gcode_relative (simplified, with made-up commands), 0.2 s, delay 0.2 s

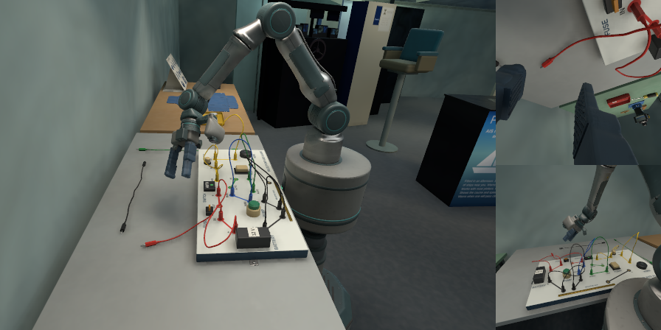R 451 413 171, -16 69 -71, -89 21 40, 55. Base. Camera 105 1207 629, 17 -88 -44, -97 -22 7

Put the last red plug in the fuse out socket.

G91 G1 X4.9 Y13.7 Z1.4 A1.6 B8.9 C-9.2 S55.0
